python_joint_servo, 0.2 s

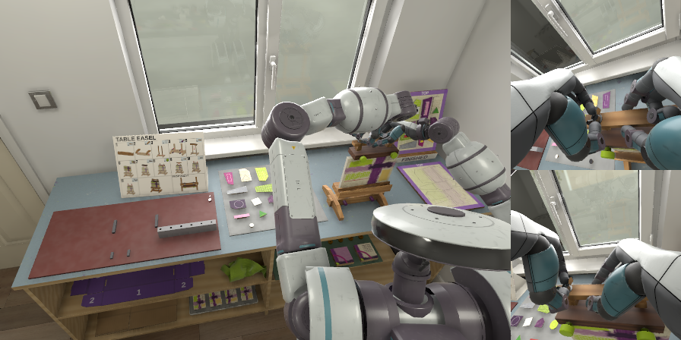R joints 95 48 -42 100 83 -61 48, 823 -142 368, -2 71 -70, 99 11 7, 8, tips 23 38 152, 25 78 154, 9 56 79. L joints 148 11 -104 85 82 -96 107, 804 -78 377, 0 0 -100, -79 -62 0, 6, tips 24 -39 133, 26 -76 135, 9 -54 93. Torso joints 379. Base. Camera -215 347 1112, 75 0 -67, 2 -100 2
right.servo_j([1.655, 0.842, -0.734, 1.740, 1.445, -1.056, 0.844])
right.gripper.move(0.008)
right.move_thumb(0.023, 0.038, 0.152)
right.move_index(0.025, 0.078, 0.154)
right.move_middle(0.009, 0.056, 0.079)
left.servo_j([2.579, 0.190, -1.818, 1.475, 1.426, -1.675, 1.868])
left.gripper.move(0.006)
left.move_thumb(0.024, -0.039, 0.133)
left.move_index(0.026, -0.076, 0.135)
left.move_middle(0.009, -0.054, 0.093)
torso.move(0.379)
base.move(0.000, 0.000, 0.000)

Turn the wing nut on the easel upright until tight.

right.servo_j([1.656, 0.840, -0.734, 1.737, 1.444, -1.056, 0.842])
right.gripper.move(0.000)
right.move_thumb(0.025, 0.069, 0.140)
right.move_index(0.029, 0.047, 0.141)
left.servo_j([2.579, 0.191, -1.816, 1.483, 1.428, -1.678, 1.874])
left.gripper.move(0.000)
left.move_thumb(0.025, -0.048, 0.129)
left.move_index(0.028, -0.067, 0.131)
left.move_middle(0.009, -0.053, 0.089)
